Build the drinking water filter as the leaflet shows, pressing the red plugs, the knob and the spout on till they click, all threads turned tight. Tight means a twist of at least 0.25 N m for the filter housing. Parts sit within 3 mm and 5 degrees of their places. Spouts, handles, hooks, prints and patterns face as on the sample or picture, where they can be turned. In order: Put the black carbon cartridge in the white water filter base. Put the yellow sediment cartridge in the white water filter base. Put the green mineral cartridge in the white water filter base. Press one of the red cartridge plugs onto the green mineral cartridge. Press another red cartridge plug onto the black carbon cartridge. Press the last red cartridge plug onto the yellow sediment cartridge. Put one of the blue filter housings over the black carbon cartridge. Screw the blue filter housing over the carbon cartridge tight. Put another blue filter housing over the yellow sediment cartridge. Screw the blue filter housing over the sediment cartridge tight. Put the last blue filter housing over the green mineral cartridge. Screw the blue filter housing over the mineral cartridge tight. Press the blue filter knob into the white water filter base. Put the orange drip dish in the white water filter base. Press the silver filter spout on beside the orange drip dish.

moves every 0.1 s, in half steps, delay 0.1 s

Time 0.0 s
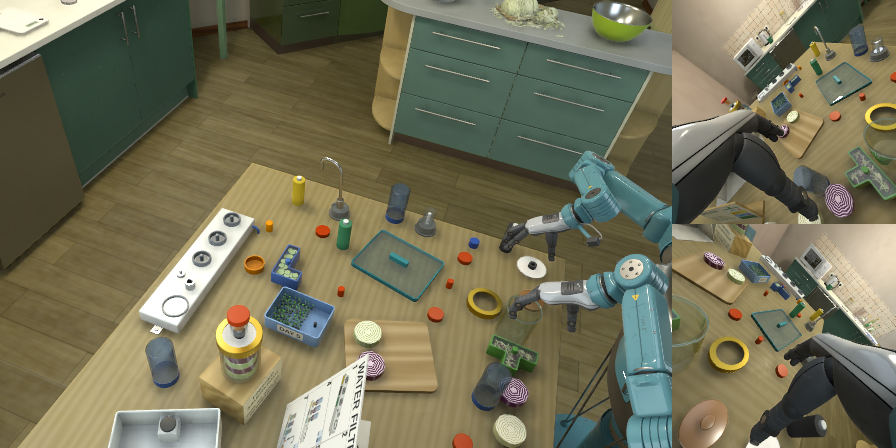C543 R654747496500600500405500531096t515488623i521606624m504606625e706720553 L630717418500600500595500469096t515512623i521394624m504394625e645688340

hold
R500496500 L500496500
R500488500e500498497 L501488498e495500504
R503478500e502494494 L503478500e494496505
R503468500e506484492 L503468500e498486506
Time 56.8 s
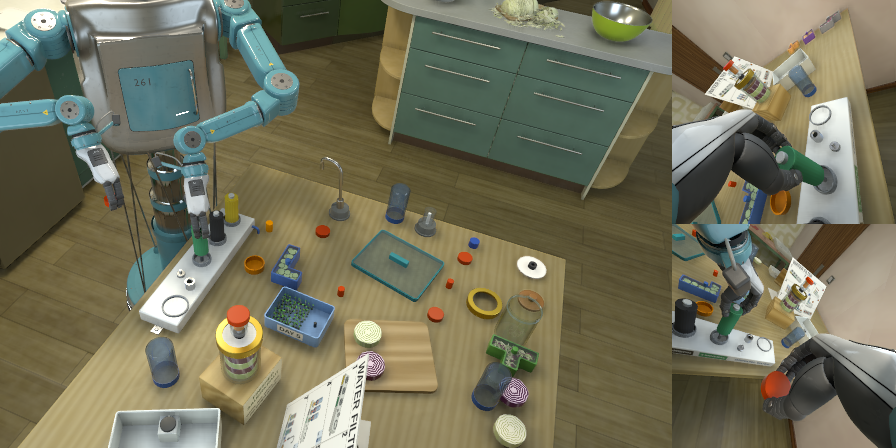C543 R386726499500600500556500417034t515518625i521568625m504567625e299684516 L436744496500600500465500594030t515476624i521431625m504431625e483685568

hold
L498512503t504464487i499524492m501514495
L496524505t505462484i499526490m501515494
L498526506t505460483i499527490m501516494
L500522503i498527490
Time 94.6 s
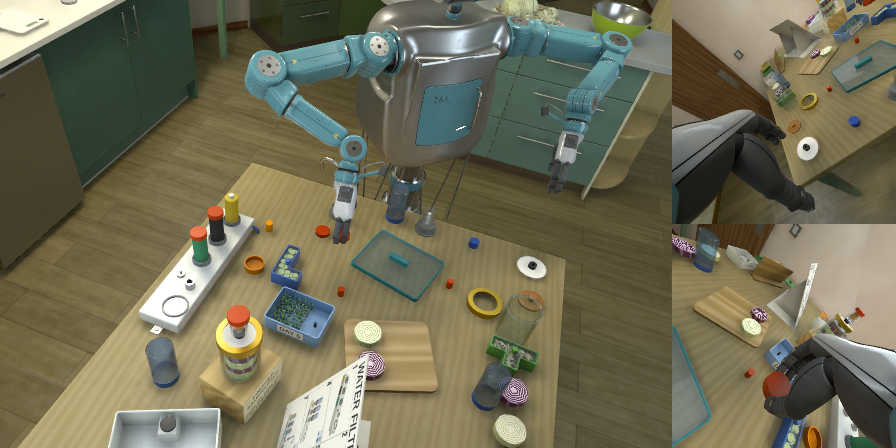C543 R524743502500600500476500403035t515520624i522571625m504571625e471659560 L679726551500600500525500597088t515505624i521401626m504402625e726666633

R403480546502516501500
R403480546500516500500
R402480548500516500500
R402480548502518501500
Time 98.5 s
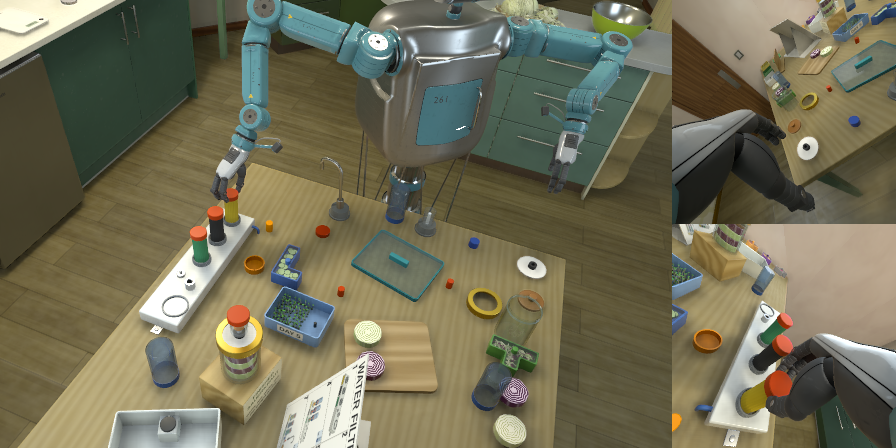C543 R451749536498600498436497423033t514522624i522569625m504570624e469648605 L679726551500600500525500597088t515505624i521401626m504402625e726666633

R496530502
hold
hold
hold
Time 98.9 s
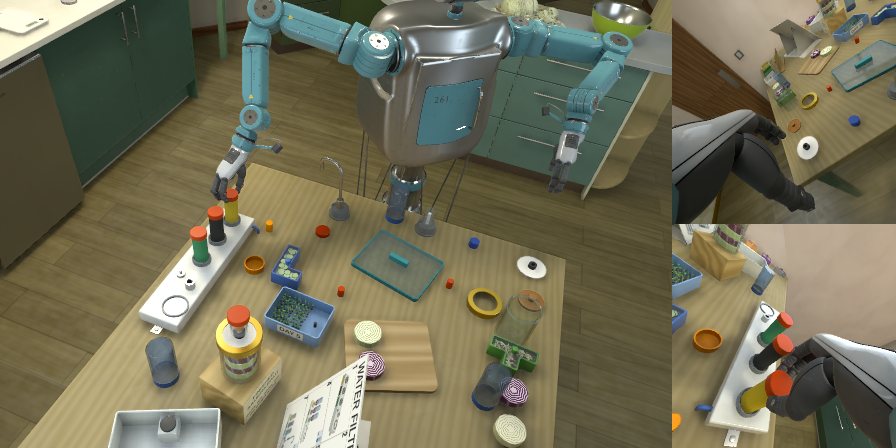C543 R451749536498600498436497423032t513522624i522569625m504570624e469649605 L679726552500600500525500597088t515505624i521401626m504402625e726666633

hold
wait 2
R497514500t503521495i499486497m500493498
R497504500t500501500i500499500m500499500
R497502500t500499500i500501500m500501500
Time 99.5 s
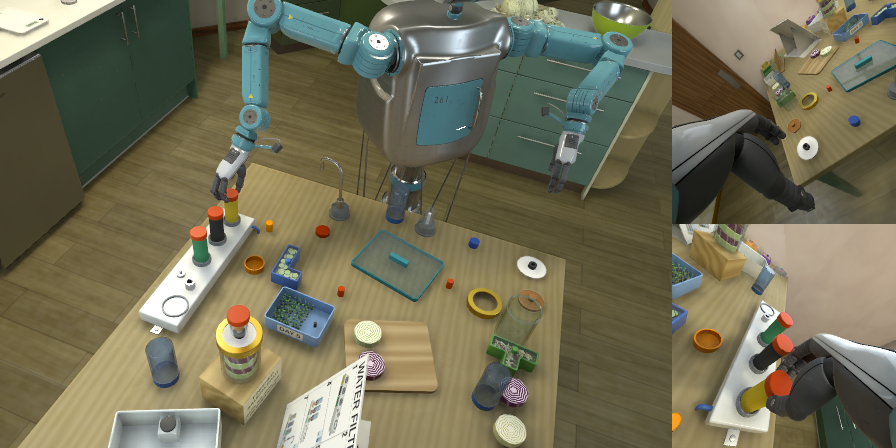C543 R451749536498600498436497423033t513522624i522570625m504571625e469648605 L679726551500600500525500597088t515505624i521401626m504402625e726667633

Rt500499500i500501500m500501500
Rt500499500i500502500m500502500
Rt500499500i500502500m500503500
Rt501493500i500509500m500509500
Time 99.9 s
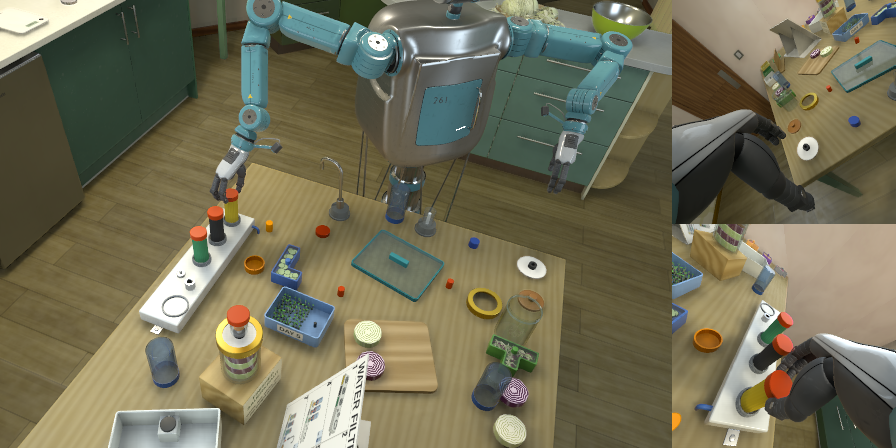C543 R451749537498600498436498423039t513519624i522573625m504573625e469648605 L679726551500600500525500597088t515505624i521401626m504402625e726666633

R500496500t501491500i499510500m500509500
R503470500t501493500m500507500
R514448495500498500500t501497500
R548452481500492500500
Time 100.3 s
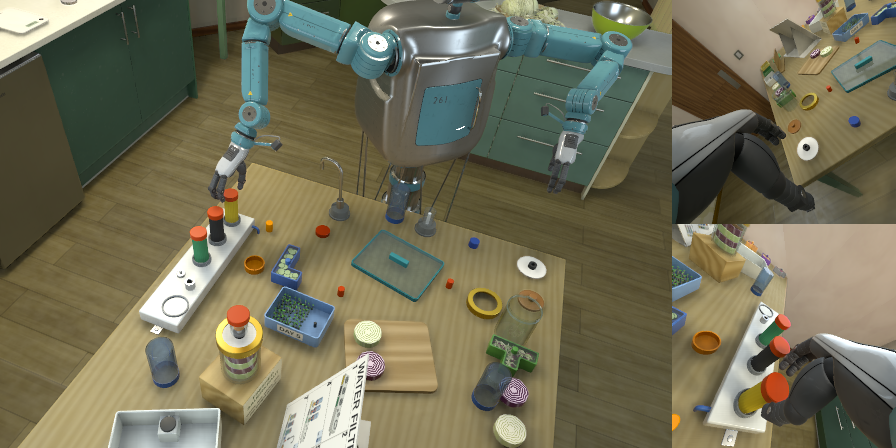C543 R452744536498600498436497423056t514511624i521582625m504582625e470643605 L679726551500600500525500597088t515505624i521401626m504402625e726666633

R580470469500486500500
R599488460500480500500
R605502460500476500500
R605508460501474498500
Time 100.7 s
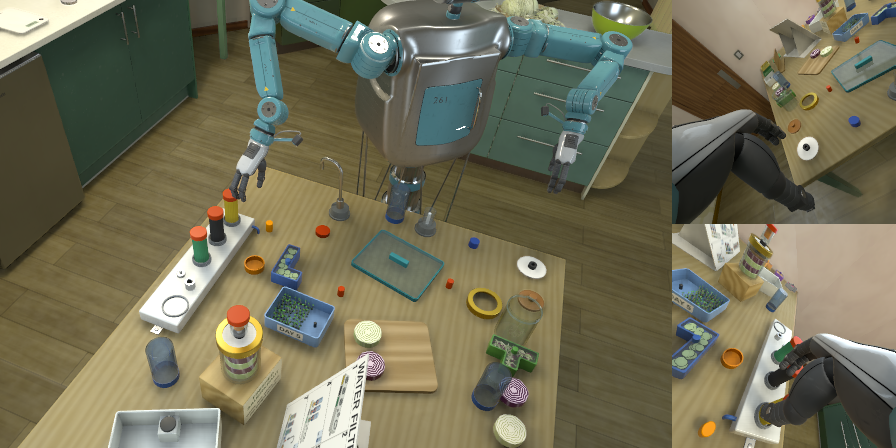C543 R472740529498600498447497415057t515510624i521582625m504583625e470642601 L679726551500600500525500597088t515505624i521401626m504402625e726666633

R603510461501476498500
R603512459500478500500
R603512459500478500500
R605512460500478500500
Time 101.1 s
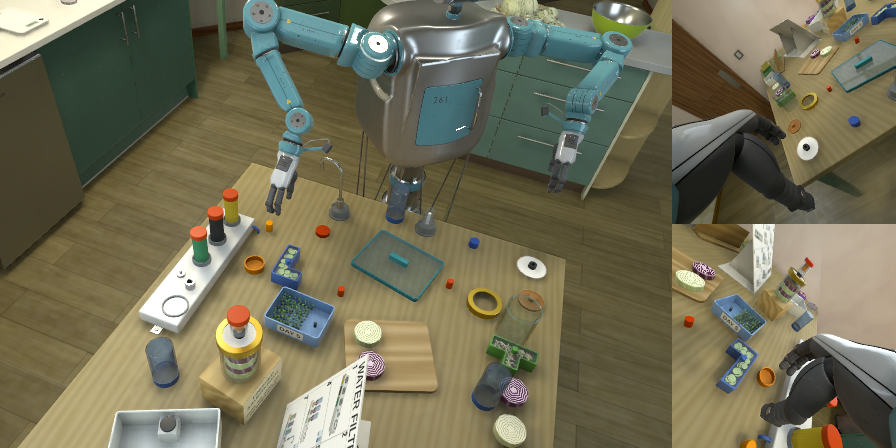C543 R494742520498600498462498407057t515510624i521582625m504583625e467649588 L679726551500600500525500597088t515505624i521401626m504402625e726666633

R603512461501478498500
R605512463501478498500
R605512465500478500500
R608512472500476500500
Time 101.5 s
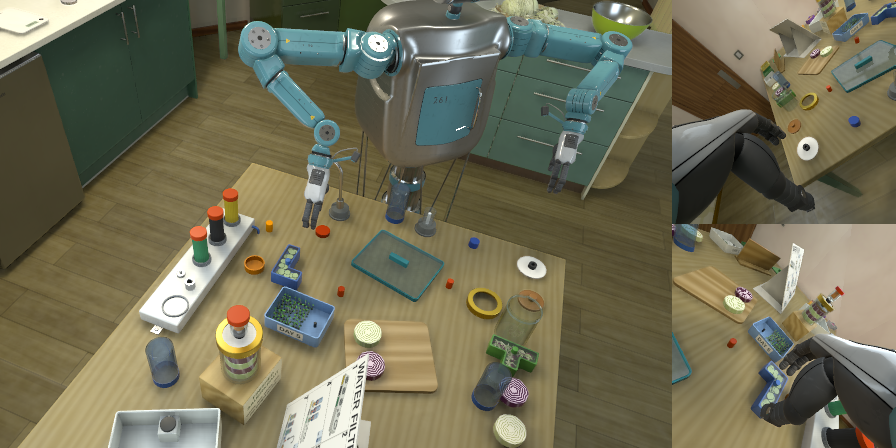C543 R516745512499600499478498403057t515510624i521582625m504583625e468659569 L679726551500600500525500597088t515505624i521401626m504402625e726666633

R608512478500476500500
R609512483500478500500
R611512490500478497500
R610512499501476498500
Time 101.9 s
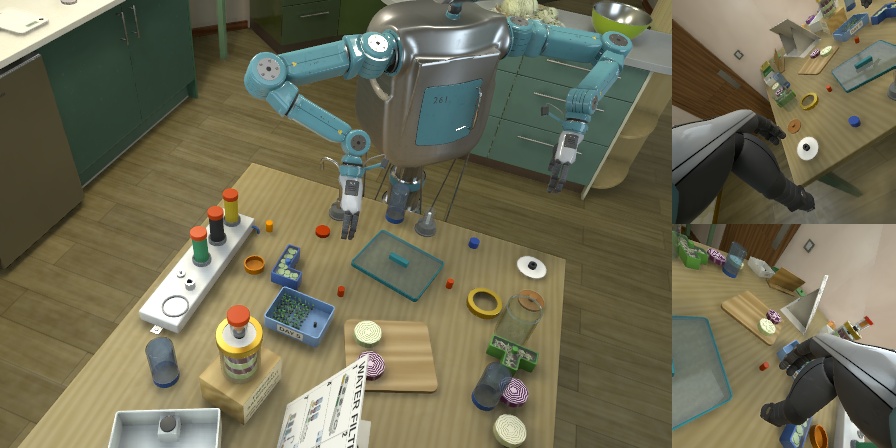C543 R537747509499600499493498400057t515510624i521582625m504583625e473666554 L679726551500600500525500597088t515505624i521401626m504402625e726666633

R610512505500476500500
R610512512500476500500e574540421
R609512516500478500500
R607512522500478500500
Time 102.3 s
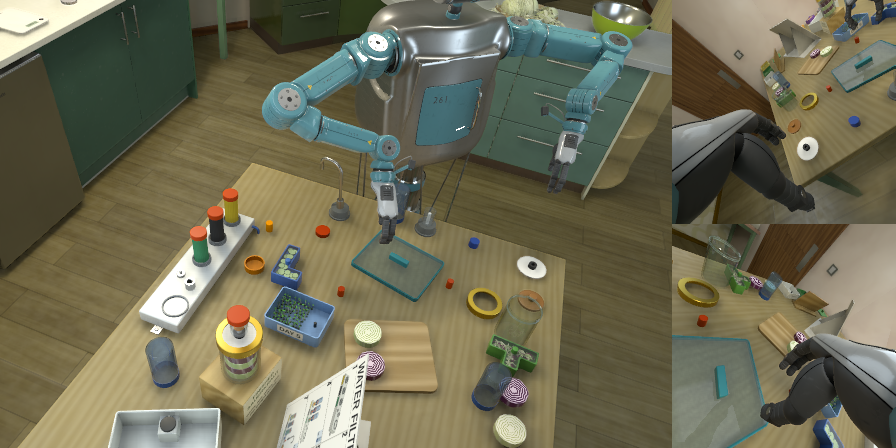C543 R563750511499600499512499401057t515510624i521582625m504583625e491677533 L679726551500600500525500597088t515505624i521401626m504402625e726666633

R606512529501478498500
R604512535501478498500
R605512538500478500500e594534457
R605512538500476500500e599530463
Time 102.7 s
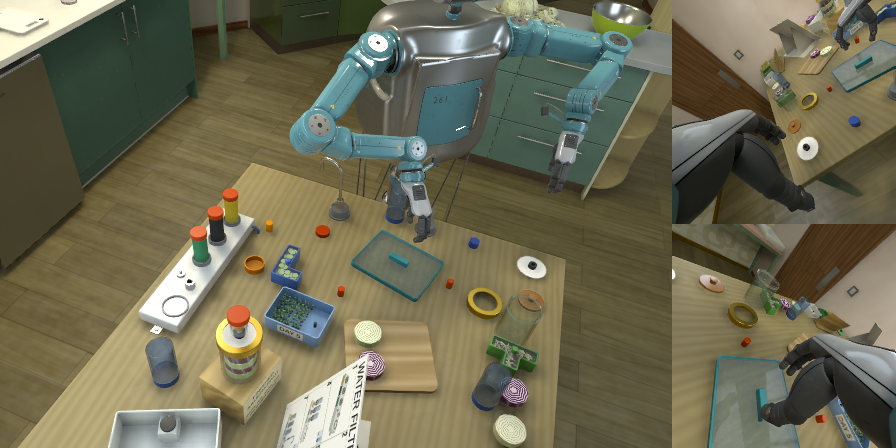C543 R586752518499600499528499404057t515510624i521582625m504583625e510686522 L678726551500600500525500597088t515505624i521401626m504402625e726666633

R603510540501478498500e599528473
R603510540501478498500e599528483
R603510540500478500500e599526490
R603514540500476500500e595524498
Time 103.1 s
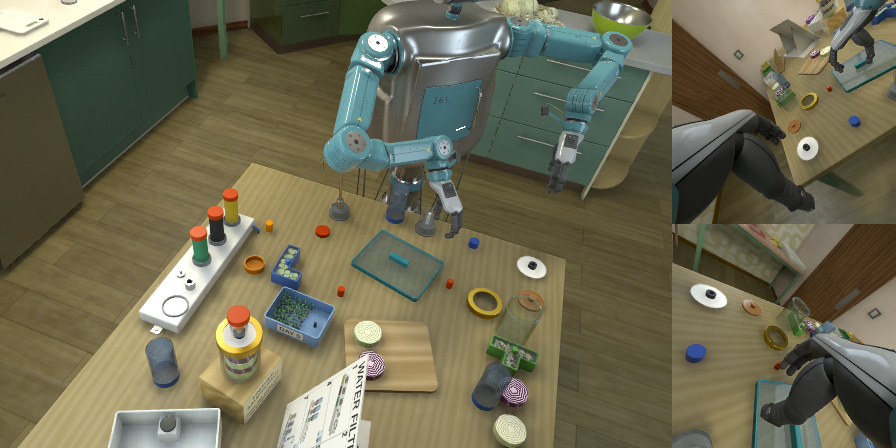C543 R605754525500600499542500409057t515510624i521582625m504583625e526691519 L679726551500600500525500597088t515505624i521401626m504402625e726667633

R602518538501474498500e590520504
R596526536501474498500e582518508
R585534533501476498500e573518514
R564546525501480498500
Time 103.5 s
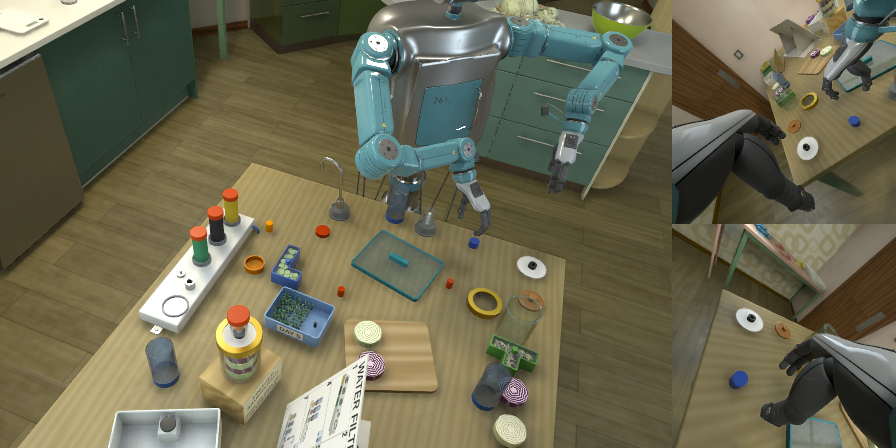C543 R628760535499600500559500419057t515510624i521582625m504583625e550696520 L679726551500600500525500597088t515505624i521401626m504402625e726667633

R539550515500484500500
R517534508
R504512501500498497500
hold
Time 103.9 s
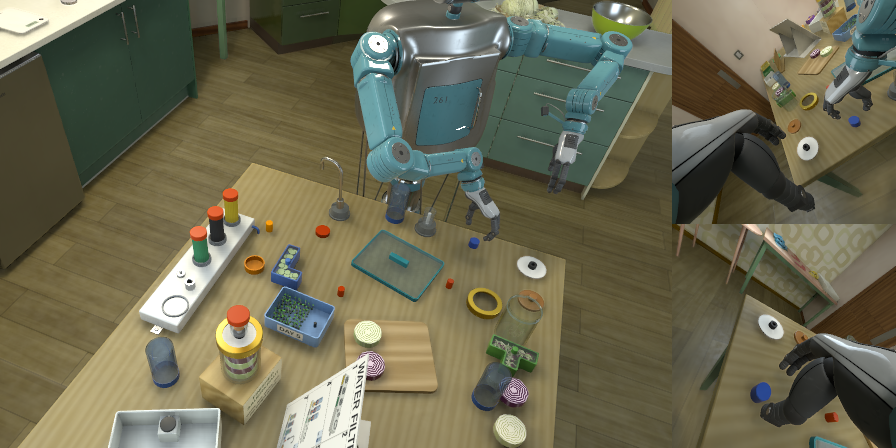C543 R634767537500600500565500424057t515510624i521582625m504583625e555700523 L679726551500600500525500597088t515505624i521401626m504402625e726666633

hold
hold
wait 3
R500520500t500507500i500495500m500495500
R500538500
